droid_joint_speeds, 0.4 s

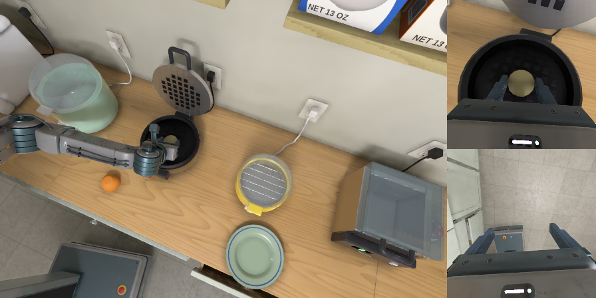R joints 48 0 68 0 -115 0, 725 -239 1085, 0 0 -100, 0 -100 0, 110. L joints -7 50 95 7 -90 -85, 422 684 963, 0 68 -74, 100 0 0, 54. Torso joints 918. Camera 664 351 1756, -4 39 -92, 98 17 3

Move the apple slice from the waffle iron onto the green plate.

[0.00, 0.00, 0.00, 0.00, 0.00, 0.00, 0.00, 0.11, 0.10, 0.20, 0.11, -0.28, -0.03, 0.51, 0.000]
